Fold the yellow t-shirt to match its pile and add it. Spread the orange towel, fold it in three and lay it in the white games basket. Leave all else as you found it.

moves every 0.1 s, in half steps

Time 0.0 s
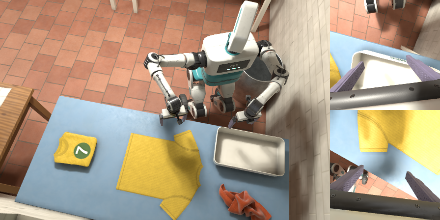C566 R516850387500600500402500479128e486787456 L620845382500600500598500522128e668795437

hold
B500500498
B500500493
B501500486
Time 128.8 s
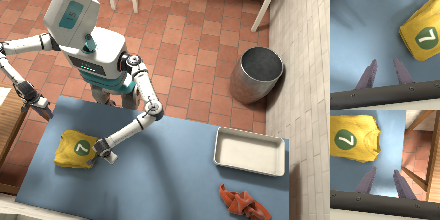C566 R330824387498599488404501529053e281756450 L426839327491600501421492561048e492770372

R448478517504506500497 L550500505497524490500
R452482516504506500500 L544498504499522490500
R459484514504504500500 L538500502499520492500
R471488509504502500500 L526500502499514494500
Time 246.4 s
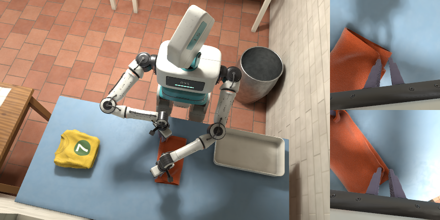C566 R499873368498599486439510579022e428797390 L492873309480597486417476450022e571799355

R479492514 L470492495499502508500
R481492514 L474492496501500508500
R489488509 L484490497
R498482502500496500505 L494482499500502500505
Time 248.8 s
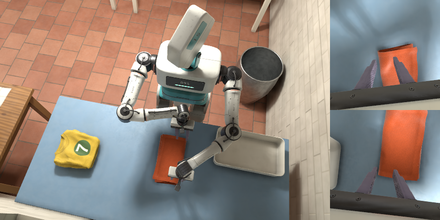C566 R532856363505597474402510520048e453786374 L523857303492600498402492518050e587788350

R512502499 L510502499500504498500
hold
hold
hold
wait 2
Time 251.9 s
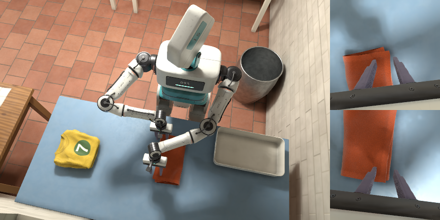C566 R500871366504599483402507519051e425791390 L491871313501596472402507518050e560793359

R504520500 L502520500498500500500
R504518500 L502520500
R502516500 L500516502
R500512502 L500512500
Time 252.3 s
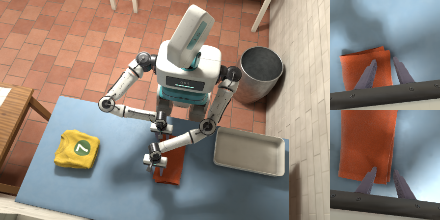C566 R501875366504599484402507519051e426794390 L492875313501596471402507518050e560796359

R500506500 L500508500
R500502500
hold
R500500500
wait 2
R500502500 L500502500
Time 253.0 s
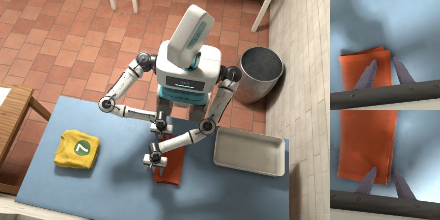C566 R501876366504599483402507519051e426794390 L492876313501596471402507518050e559796359

R500504498 L500504498
R500506498 L500504500
R500508500 L500504500
R502508500
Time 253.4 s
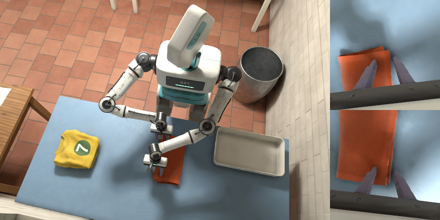C566 R501877366504599483402507519051e426795390 L492876313502596471402507518050e559796360

R502506500 L500504498
R500506500
R500506498 L500502500
R500506498 L500504498
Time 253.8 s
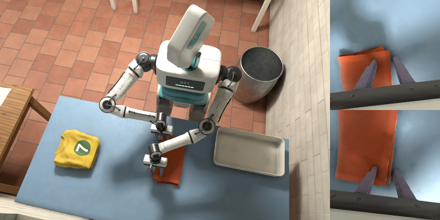C566 R501878366504599484402507519051e427795390 L492877313501596471402507518050e559797360

hold
L500504498
R500504500500498500494 L500504498500500500494
R502506498
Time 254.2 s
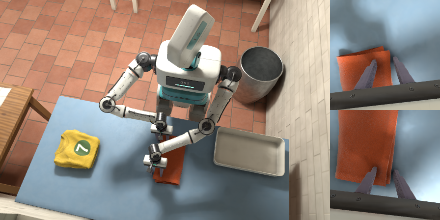C566 R501878366504599483402507518051e426796391 L492878313502596471402507518050e559797360

R502506498500500500489 L502504498500500500489
R504504498 L504504496
R500506500500500502494 L504504498500502500495
R502506500 L504504496
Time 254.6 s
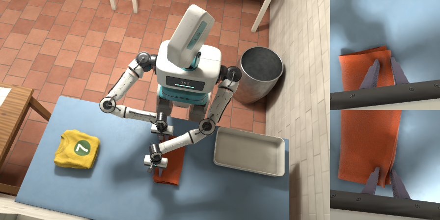C566 R502878365505598483402508518034e427796390 L492878313501596471402507519034e559797360

R500506500500500502495 L504504496500500500494
R502506500
R500508500502500502494 L504504498500500502495
R502508498 L506506499
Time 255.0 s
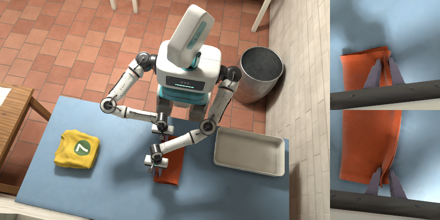C566 R503878365505598483402508518023e428796390 L493878312501596471402507519023e560797359

R500508500502502502494 L504506496500500500494
R500506500 L506506497
R500508500500500502494 L504508498500500500494
R502508500 L506508497
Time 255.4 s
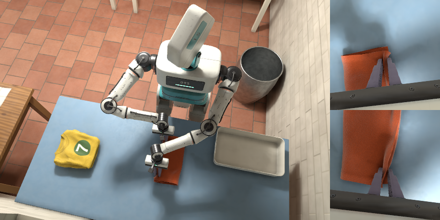C566 R504878365504598483402508519016e428796389 L494878312501596471402507519015e561797359

R502508500502500500492 L506508497502500500493
R502508500502500500492 L506508497502498498493
R502506500500500500493 L506506499
R504508500500500502493 L506506499500500500500
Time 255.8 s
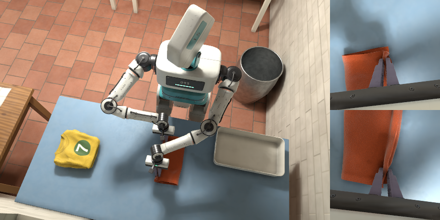C566 R504878365505598483402508518013e429796389 L494878312501596471402507519008e561797359

R504508500502500502493
R502506500
L504508498
R500508500
R500508500500500500500
L504508496
hold
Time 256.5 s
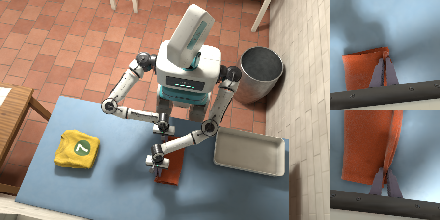C566 R505878365504598483402507518013e429797389 L495878312501596471402507519008e562797358

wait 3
R502504500 L506506497
R502500500 L506502497
R504492498 L508492497
R506484499 L510484497
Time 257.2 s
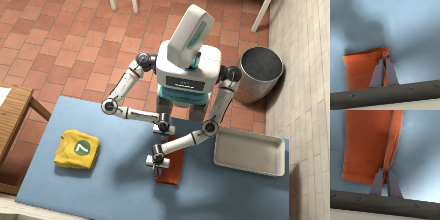C566 R505878365504598483402507518013e430796388 L495877312501596471402507519007e563797358

R508476499 L510476497
R510472499 L508472499
R510472499 L506472499
R506478499 L506478499
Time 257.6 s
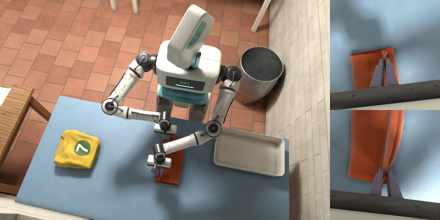C566 R507872364504599483402507518013e431794387 L497871311501596471402507519006e566794356

R504484498 L504484498
R502490500502502500500 L502490500500498498500
R502496500 L502496500
L500500500500500500500
